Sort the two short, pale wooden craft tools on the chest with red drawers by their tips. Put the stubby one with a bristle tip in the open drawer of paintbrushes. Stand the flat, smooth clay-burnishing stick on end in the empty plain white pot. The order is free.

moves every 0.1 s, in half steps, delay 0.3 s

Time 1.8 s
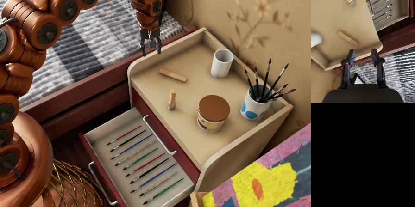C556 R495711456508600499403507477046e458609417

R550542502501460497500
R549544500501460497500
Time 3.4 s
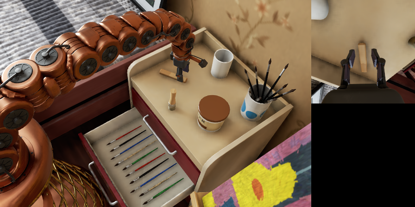C556 R528745457512599506456510411046e482649416

R507520503503502498500
R509530503506504498500
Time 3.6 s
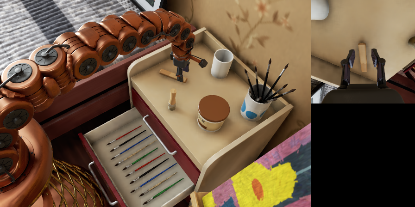C556 R528745457512599506455511411046e482649416

R509536503507504500500
R508534502
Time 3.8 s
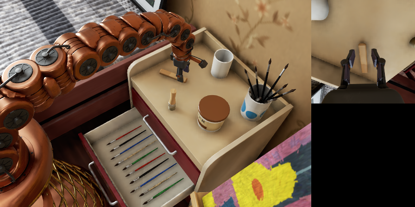C556 R528746458512599506455511411046e482649416

R503526501502502499460
R499516498500500500460
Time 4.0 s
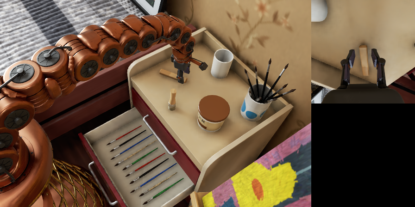C556 R529750458513599508454513412046e482652416

R500506500500500500460
R502502499500500500460
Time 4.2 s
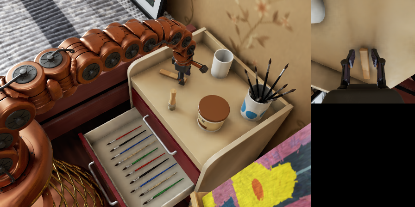C556 R530753458513599509453514413046e483656416

R500502500500500500465
hold
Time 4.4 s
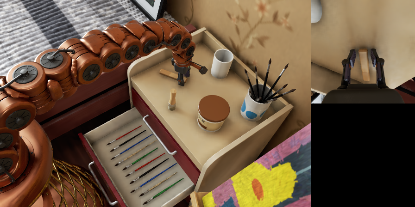C556 R530754458513599509453514413039e483657416

hold
hold
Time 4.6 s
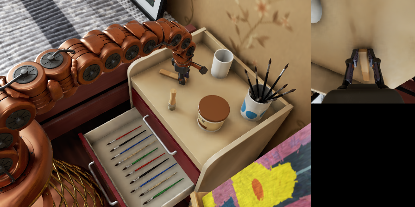C556 R530754458513599509453514413028e483657416

hold
hold
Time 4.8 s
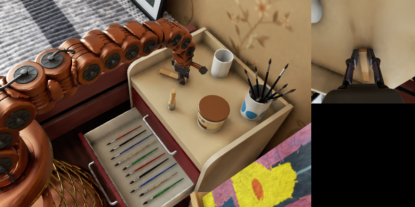C556 R530754458513599509453514413028e483657416

hold
R503504501
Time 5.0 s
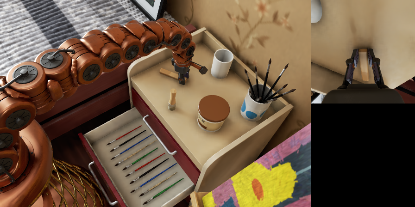C556 R530754458513599509453514413027e483657416

hold
hold
R503492501
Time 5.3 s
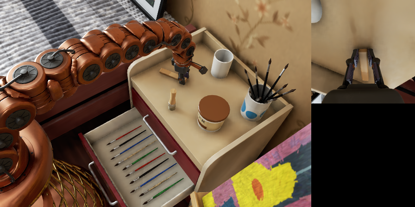C556 R530754458513599509453514413026e483657416

R503476501501500497500
R505448504499498491500
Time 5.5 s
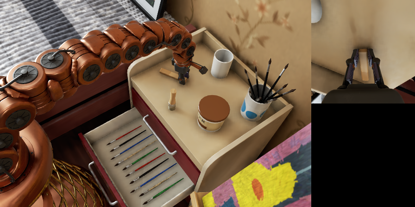C556 R530754458513599509453514413026e483657416

R507432507497494485500
R515424514496492476500
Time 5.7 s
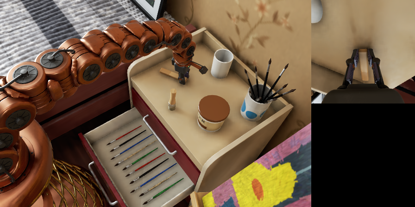C556 R530753458513599509453514413026e483657416

R516434516495488467500
R519438524494486463500
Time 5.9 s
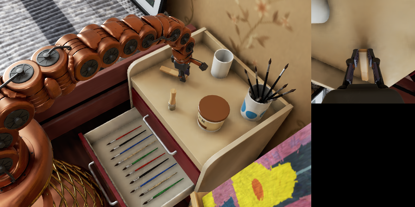C556 R530747458517598509455516412026e482652416

R521438527494486463500
R522444529494488463500
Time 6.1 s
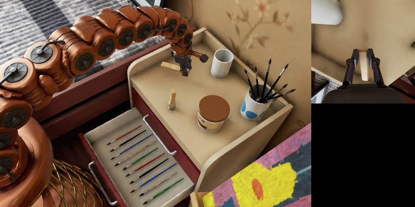C556 R532739460525596508459518411026e479644417

R525440529496488462500
R524440525494486463500
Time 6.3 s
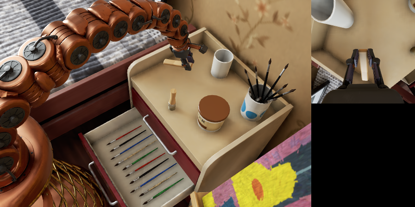C556 R534733462537592508467521408026e475639419

R523440523494486463500
R522440521494486463500
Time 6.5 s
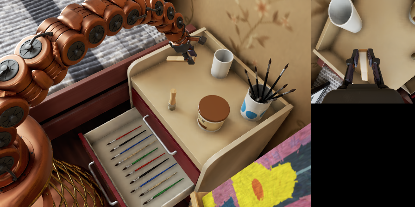C556 R536726466549587508474523406026e470636422

R525440519497486463500
R528440520497486463500
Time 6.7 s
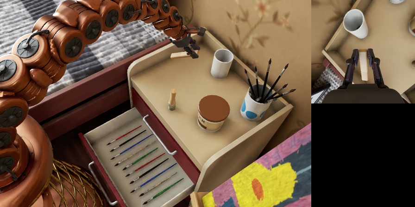C556 R539720468560580509482524404026e467634423

R533442516495486465500
R538444510494486463500
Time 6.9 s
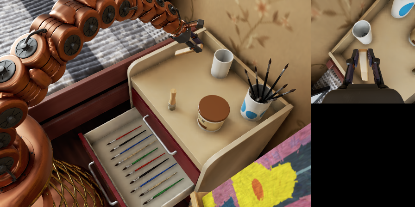C556 R542713471569571510490523403026e464633424

R545448505496486462500e519546496
R549456505497484463500
